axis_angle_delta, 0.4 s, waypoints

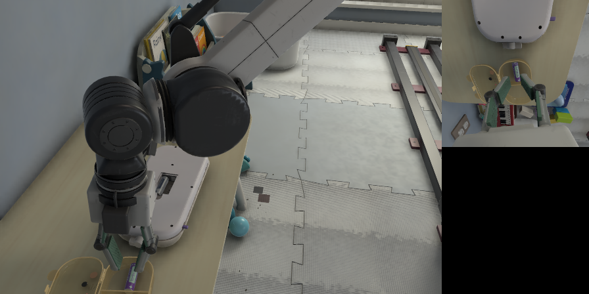R 820 384 54, 7 1 -100, -99 -13 -7, 22. Camera 618 776 556, 13 -81 -58, -99 -16 0

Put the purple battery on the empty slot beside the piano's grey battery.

position: -0.1 -0.1 -3.8; rotation: 0.21 -0.97 0.07 0.5
